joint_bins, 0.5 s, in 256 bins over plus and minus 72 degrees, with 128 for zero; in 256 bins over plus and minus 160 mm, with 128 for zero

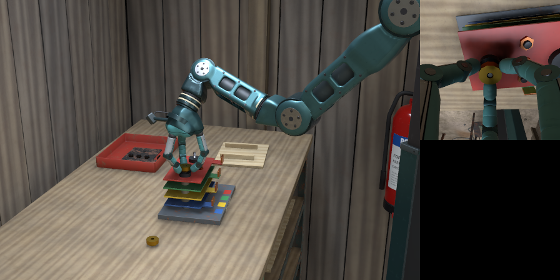R joints 59 36 76 38 -96 117, 394 -401 983, 0 0 -100, -97 -23 1, 28, tips 0 -23 151, 20 11 151, -19 11 151. Torso joints 771. Base. Camera 1003 844 1555, -45 -82 -34, -88 48 0

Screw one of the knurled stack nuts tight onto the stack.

128 126 131 125 132 136 15 128 136 125 116 121 123 140 121 122 128 128 128 128
